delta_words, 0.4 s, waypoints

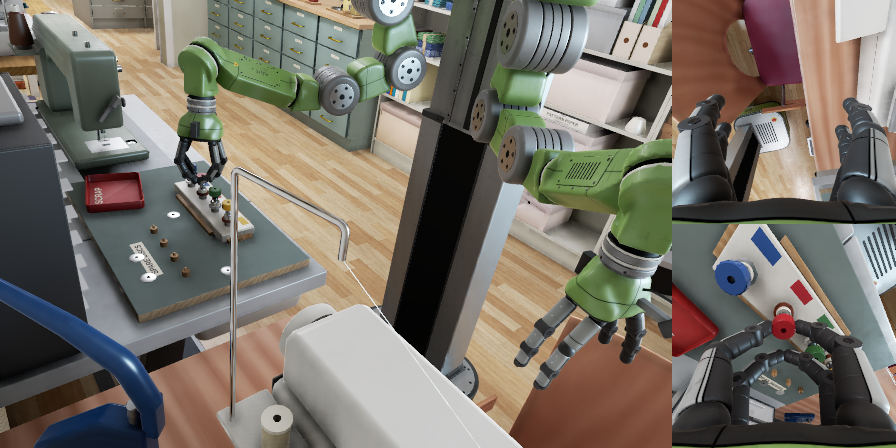R -246 524 1001, -1 99 -14, 100 0 -6, 19, tips 19 -18 146, 18 18 146, -18 5 142, -18 -6 142. L 366 443 458, 0 100 0, -93 0 -38, 126, tips 18 74 147, 18 -74 147, -18 -74 147, -18 74 147. Base. Camera 625, 6 52 85, 99 -12 0

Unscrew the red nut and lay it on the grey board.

R right 14 up 1 away 6 tipaway 1 ccw 51 close 15t500517493i500476489m500489495r500511494 L right 0 B500500500
